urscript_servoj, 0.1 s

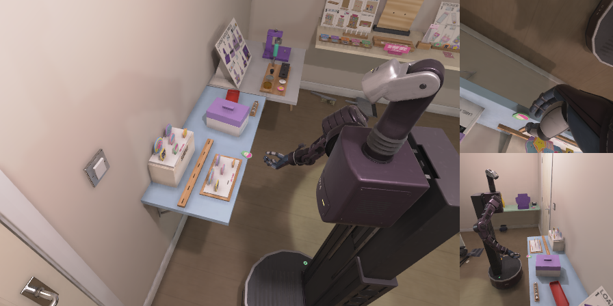R joints -48 50 -12 82 -110 -33 2, 217 -464 28, 94 -33 10, 16 17 -97, 16, tips 12 25 104, 20 53 105, 5 54 105, -8 34 56, -18 33 50. Torso joints 778. Base. Camera 357 442 1019, 3 -67 -74, -100 -9 4
servoj([-0.8371, 0.8647, -0.2122, 1.4277, -1.9124, -0.5838, 0.0391])
rq_move(205)
set_thumb([0.012, 0.025, 0.104])
set_index([0.020, 0.053, 0.105])
set_middle([0.005, 0.054, 0.105])
set_ring([-0.008, 0.034, 0.056])
set_little([-0.018, 0.033, 0.050])
set_torso([0.778])
set_base([0.000, 0.000, 0.0000])

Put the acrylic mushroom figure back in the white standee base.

servoj([-0.8003, 0.8630, -0.2307, 1.3963, -1.9273, -0.5637, 0.0211])
rq_move(204)
set_thumb([0.012, 0.025, 0.105])
set_base([0.000, 0.000, -0.0001])
